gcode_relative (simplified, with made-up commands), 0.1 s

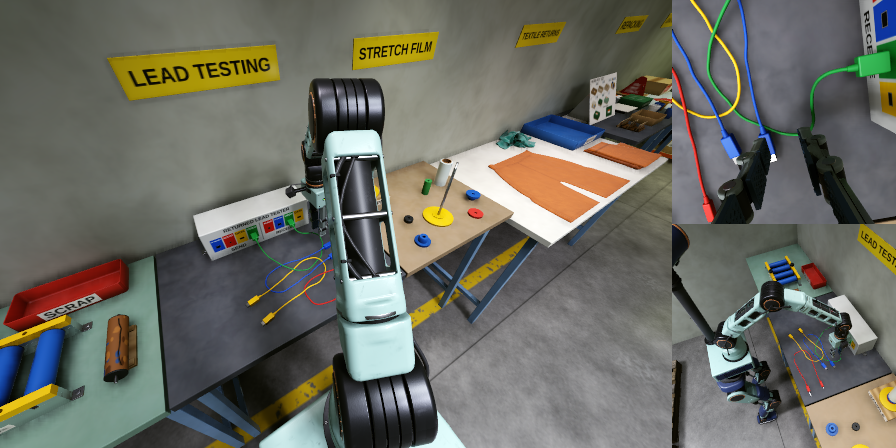R 552 -199 89, 1 1 -100, 100 4 1, 33. Base. Camera -10 90 683, 62 -40 -68, -54 -84 0

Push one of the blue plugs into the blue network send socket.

G91 G1 X-7.0 Y-3.4 Z-7.1 A-0.2 B0.1 C0.2 S27.2
